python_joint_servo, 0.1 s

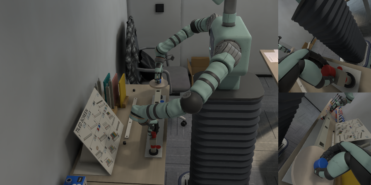R joints 24 70 -50 102 113 -51 -44, 361 -281 146, -1 0 -100, 28 96 0, 24, tips 14 21 104, 18 57 106, 4 58 106. L joints 41 62 -65 83 137 -83 -82, 363 289 132, 1 -1 -100, 51 86 0, 24, tips 12 -21 104, 19 -57 105, 4 -57 105. Torso joints 414. Base. Camera 253 1640 1146, 11 -86 -49, -99 -10 -4
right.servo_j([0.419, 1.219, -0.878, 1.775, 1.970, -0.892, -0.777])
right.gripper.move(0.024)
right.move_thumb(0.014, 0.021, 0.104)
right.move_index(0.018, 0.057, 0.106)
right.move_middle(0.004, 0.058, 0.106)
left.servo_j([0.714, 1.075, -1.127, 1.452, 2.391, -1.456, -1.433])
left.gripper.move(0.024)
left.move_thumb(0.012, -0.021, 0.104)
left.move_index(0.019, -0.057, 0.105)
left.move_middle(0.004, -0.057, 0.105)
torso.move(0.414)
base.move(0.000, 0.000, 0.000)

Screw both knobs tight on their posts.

right.servo_j([0.334, 1.272, -0.866, 1.924, 1.453, -0.652, -0.127])
right.gripper.move(0.009)
right.move_thumb(0.014, 0.040, 0.099)
right.move_index(0.017, 0.042, 0.101)
right.move_middle(0.004, 0.049, 0.102)
left.servo_j([0.821, 0.987, -1.210, 1.372, 2.435, -1.738, -1.588])
left.gripper.move(0.010)
left.move_thumb(0.014, -0.039, 0.098)
left.move_index(0.018, -0.044, 0.101)
left.move_middle(0.004, -0.049, 0.103)
torso.move(0.413)
base.move(0.000, 0.000, -0.001)
